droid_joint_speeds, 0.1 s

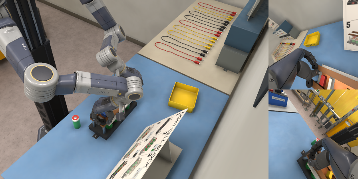R joints 9 74 -100 51 95 -108 -161, 460 -124 114, 0 -1 -100, -90 -43 1, 21, tips 14 27 124, 24 63 125, 6 64 126, -10 43 55, -22 42 51. L joints 17 33 -70 93 -7 -110 94, 461 98 115, 0 0 -100, -68 -73 0, 21, tips 15 -28 124, 24 -65 125, 6 -64 125, -10 -43 56, -22 -42 51. Torso joints 722. Base. Camera 830 -519 889, -34 59 -73, 83 55 5

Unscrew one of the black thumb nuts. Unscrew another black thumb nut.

[0.35, -0.10, 0.29, -0.06, 0.42, 0.21, 1.20, 0.70, 0.000, -0.014, 0.001, 0.001, 0.019, 0.001, 0.003, 0.031, -0.004, 0.000, 0.000, 0.000, 0.000, 0.000, 0.000, 1.20, -0.15, -0.94, 0.66, 0.08, 1.01, -1.39, 0.72, 0.000, 0.012, 0.001, 0.000, 0.000, 0.000, 0.000, -0.012, 0.000, 0.000, 0.000, 0.000, 0.000, 0.000, 0.000, -0.002, 0.000, 0.000, 0.00]
